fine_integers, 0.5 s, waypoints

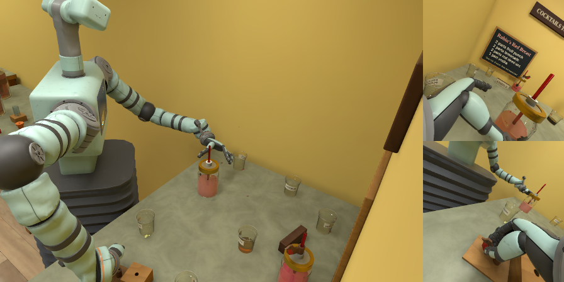R 104 -412 27, -22 20 -96, 54 84 5, 0, tips 13 33 104, 20 45 105, 6 45 105. L 466 -35 97, -37 -90 -24, -92 39 0, 81, tips 13 20 98, 17 -96 101, 4 -100 99. Camera 240 -990 759, 19 84 -51, 98 -19 5
10445,-41221,2735,-7931,-27569,-1901,0,1316,3305,10408,2003,4539,10500,598,4464,10489,46637,-3508,9743,10443,-15746,8262,8060,1284,2001,9789,1729,-9645,10094,350,-9997,9919

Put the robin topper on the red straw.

15366,-39070,9688,-4716,-28208,-1445,0,1474,4641,9893,1894,3938,10228,462,3917,10183,46587,-3473,9770,10434,-15741,8268,8060,1274,2022,9776,1781,-9919,9816,360,-9953,9981
